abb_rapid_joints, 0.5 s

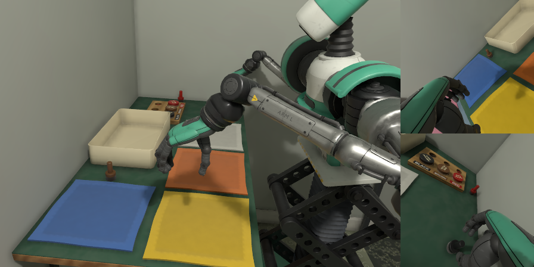R joints -26 33 70 113 60 -83 -13, 262 -615 86, -1 0 -100, 94 -35 -1, 40, tips 15 19 124, 24 74 125, 6 74 125, -10 40 66, -22 39 60. L joints 89 86 -69 134 75 -68 36, 441 252 196, 1 1 -100, -97 24 -1, 60, tips 15 -10 124, 21 -85 125, 4 -85 125, -12 -85 122, -27 -87 109. Torso joints 221. Base. Camera 409 823 557, 0 -90 -44, -100 -3 4
T_ROB_R: MoveAbsJ [-25.7,32.9,69.6,113.3,60.4,-83.3,-13.3], vmax, fine, tool0;
T_ROB_R: g_MoveTo 40.1;
T_ROB_R: Set_thumb [15.0,19.3,124.1];
T_ROB_R: Set_index [23.7,74.5,125.2];
T_ROB_R: Set_middle [6.1,74.3,125.0];
T_ROB_R: Set_ring [-10.1,40.0,66.0];
T_ROB_R: Set_little [-21.5,39.0,59.6];
T_ROB_L: MoveAbsJ [88.9,86.3,-69.2,133.7,75.3,-67.5,36.4], vmax, fine, tool0;
T_ROB_L: g_MoveTo 60.1;
T_ROB_L: Set_thumb [14.9,-9.5,124.4];
T_ROB_L: Set_index [20.8,-84.6,125.4];
T_ROB_L: Set_middle [4.3,-84.6,125.3];
T_ROB_L: Set_ring [-12.2,-85.4,121.5];
T_ROB_L: Set_little [-27.1,-86.8,109.4];
Set_torso [220.7];
Set_base [0.0,0.0,0.0];

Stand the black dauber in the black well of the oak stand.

T_ROB_R: MoveAbsJ [-25.5,31.4,67.5,111.5,59.2,-80.3,-15.2], vmax, fine, tool0;
T_ROB_R: g_MoveTo 27.0;
T_ROB_R: Set_thumb [15.1,29.2,123.1];
T_ROB_R: Set_index [23.6,68.7,124.2];
T_ROB_R: Set_middle [6.1,68.5,124.0];
T_ROB_R: Set_ring [-10.1,41.0,64.0];
T_ROB_R: Set_little [-20.5,39.0,57.6];
T_ROB_L: g_MoveTo 60.3;
T_ROB_L: Set_thumb [15.2,-8.9,124.4];
T_ROB_L: Set_index [20.8,-84.6,125.5];
T_ROB_L: Set_middle [4.2,-84.4,125.2];
T_ROB_L: Set_ring [-12.2,-85.2,121.5];
